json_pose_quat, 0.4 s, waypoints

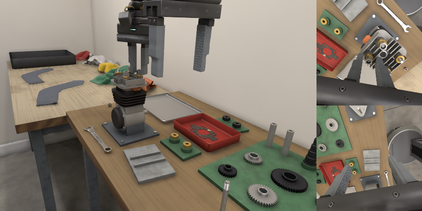R 444 -298 266, 0 0 -100, -100 -6 0, 76. L 496 -29 201, 0 0 -100, -51 86 0, 26. Base. Camera 235 -590 339, 47 80 -37, 87 -49 3
{"right": {"position": [0.444, -0.298, 0.266], "rotation": [0.000, -0.728, 0.686, 0.000], "gripper": 0.076}, "left": {"position": [0.496, -0.029, 0.201], "rotation": [0.002, -0.262, 0.965, 0.001], "gripper": 0.026}, "base": [0.000, 0.000, 0.000]}

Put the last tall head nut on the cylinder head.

{"right": {"rotation": [0.000, -0.727, 0.686, 0.000]}, "left": {"position": [0.495, -0.009, 0.227], "rotation": [0.001, -0.450, 0.893, 0.002]}}
